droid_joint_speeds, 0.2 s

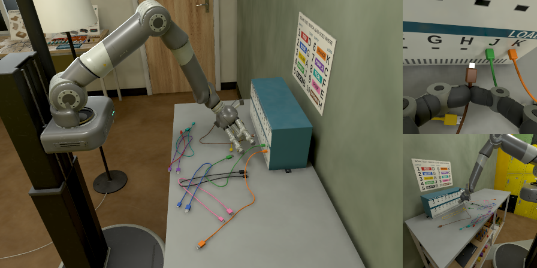R joints -19 53 7 105 81 -42 49, 715 144 86, 65 -26 -71, -15 -97 21, 0, tips 0 -11 159, 30 113 166, 0 8 162, -30 114 166. Torso joints 890. Base. Camera 509 -1015 893, 0 83 -55, 100 -4 -5

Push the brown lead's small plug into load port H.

[-0.01, 0.14, -0.02, -0.17, 0.03, -0.01, -0.01, 1.00, 0.000, 0.005, -0.003, 0.000, -0.005, 0.006, 0.000, -0.005, -0.005, 0.000, -0.002, 0.005, 0.000, 0.000, 0.000, 0.00]
